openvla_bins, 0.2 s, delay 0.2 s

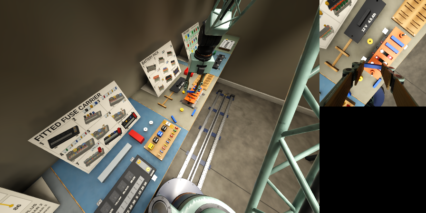R 223 -120 758, -2 61 79, 100 8 -4, 57. Base. Camera 1513, 0 -60 -80

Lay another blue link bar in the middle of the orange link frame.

139 126 139 128 148 154 69 128 128 128
